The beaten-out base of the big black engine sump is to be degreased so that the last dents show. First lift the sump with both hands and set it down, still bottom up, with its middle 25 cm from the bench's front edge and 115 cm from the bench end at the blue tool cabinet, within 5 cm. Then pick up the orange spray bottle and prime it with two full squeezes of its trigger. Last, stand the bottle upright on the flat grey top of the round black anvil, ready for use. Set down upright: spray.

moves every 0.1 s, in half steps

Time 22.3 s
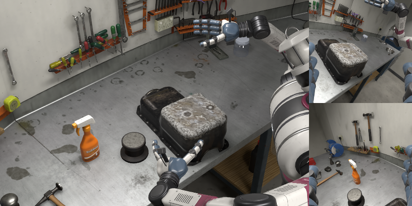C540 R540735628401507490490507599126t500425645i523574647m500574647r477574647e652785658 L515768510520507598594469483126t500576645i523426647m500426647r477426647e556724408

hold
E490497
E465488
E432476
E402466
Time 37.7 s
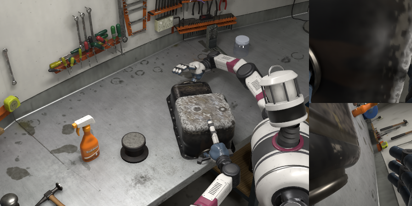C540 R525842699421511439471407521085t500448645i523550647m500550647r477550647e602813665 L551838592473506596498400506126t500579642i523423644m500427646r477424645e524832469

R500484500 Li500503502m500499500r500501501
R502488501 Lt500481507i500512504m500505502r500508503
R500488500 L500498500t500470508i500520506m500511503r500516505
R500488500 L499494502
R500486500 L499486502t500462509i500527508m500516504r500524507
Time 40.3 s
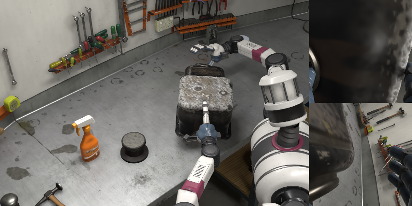C540 R547821712409511459477407527086t500447645i523550647m500550647r477550647e632800665 L545819603499505600501400505125t500576645i523424645m500434648r477425645e519813469

R564492525498524499500 L485492533499518497500
R563496523500526500500 L484496534498518499500
R563502523499524502500t500515500 L485500535498518499500t500472507i500525507r500524507
R561508522497524501500e554488479 L485508535497518496500
R557516520497524501500t500515500 L488516534497518496500
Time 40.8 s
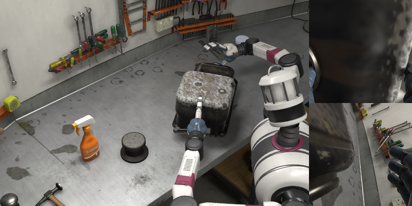C540 R562824719403511476482407531086t500447645i523550647m500550647r477550647e646798661 L541821612517506598502400505124t500576645i523424645m500434649r477425645e520813475

R555522516498522499500 L489524533499516497500
R548532512500520500500t500516500 L491534529498512499500
R537542511500516500500 L492544523496510498500
R526550507497512501500 L496548516497506496500t500473507
R516552504497510501500 L498546508497502496500
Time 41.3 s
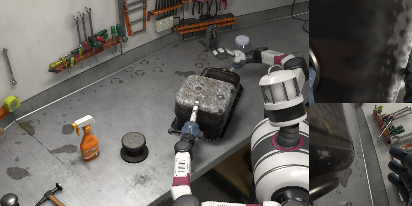C540 R572834723401511487485407533085t500447645i523550647m500550647r477550647e652801658 L539831618528505596502400505124t500576645i523424645m500434649r477425645e523821482

R507548499 L499536502
R504542497 L503522499
R501536498 L503510499497500501500
R502528501t500506499 L503502499
R502516501t500498500 L502498501
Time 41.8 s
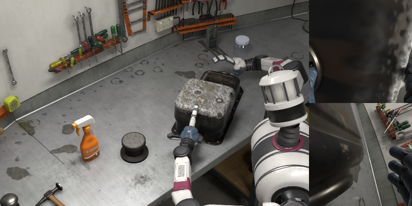C540 R572845723401510489487407534072t500461645i523550647m500550647r477550647e651806659 L538838618528504596500400504123t500577644i523426646m500436649r477427646e525827483

Rt500489500
Rt500488500
Rt500490500
hold
hold
hold
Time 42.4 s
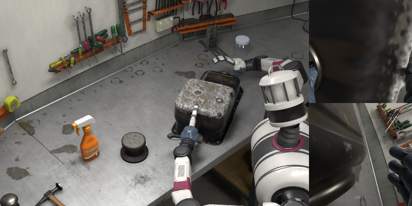C540 R573845723401511490486407533084t500448645i523550647m500550647r477550647e651806659 L538838618528504596500400505123t500577644i523426646m500437649r477428646e525826483

hold
R503498499
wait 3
L502500501t500487505i500511504m500504501r500510504
Lt500499500i500500501m500500501r500500501
L502500501t500501499i500498500m500498500r500499500
L502500501t500502499i500498499m500498500r500498500
